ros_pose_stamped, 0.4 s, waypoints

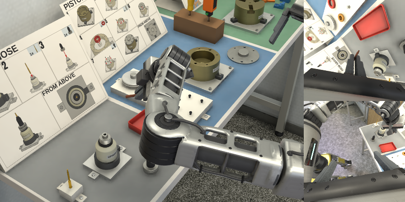R 276 -78 1197, 3 74 -67, 100 2 6, 110. L 591 149 1019, 59 1 -81, -61 66 -44, 5. Camera -112 851 1815, 53 -56 -64, -73 -68 -1
right_pose: {position: {x: 0.2755, y: -0.0781, z: 1.1971}, orientation: {x: -0.632, y: -0.661, z: -0.303, w: 0.268}}
right_gripper: {position: 0.1100}
left_pose: {position: {x: 0.5912, y: 0.1486, z: 1.0189}, orientation: {x: -0.393, y: 0.866, z: -0.125, w: 0.284}}
left_gripper: {position: 0.0051}

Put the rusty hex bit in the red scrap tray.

right_pose: {position: {x: 0.2757, y: -0.0781, z: 1.1971}, orientation: {x: -0.631, y: -0.661, z: -0.303, w: 0.269}}
left_pose: {position: {x: 0.5932, y: 0.1055, z: 0.9439}, orientation: {x: -0.040, y: 0.960, z: -0.023, w: 0.278}}
left_gripper: {position: 0.0002}
